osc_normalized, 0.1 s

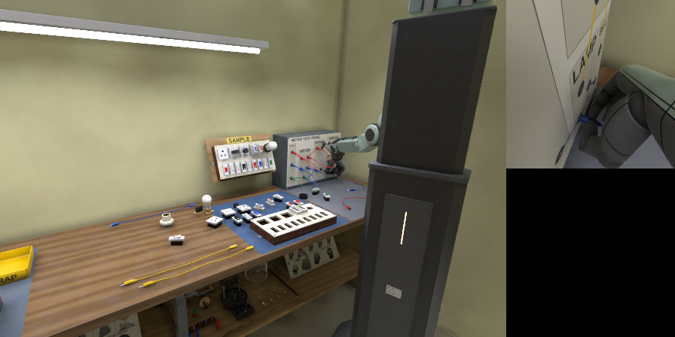R 536 579 49, -2 48 -88, 95 -27 -18, 0, tips 22 42 128, 25 66 131, 8 52 84, -13 48 74. Base. Camera -1071 -144 551, 74 62 -26, 65 -76 0

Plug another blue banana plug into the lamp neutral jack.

[0.001, 0.008, 0.002, 0.000, 0.000, 0.000, 1.00, -0.001, -0.024, 0.020, -0.006, 0.025, 0.020, 0.000, 0.002, -0.010, 0.000, 0.000, -0.008, 0.000, 0.000, 0.000]
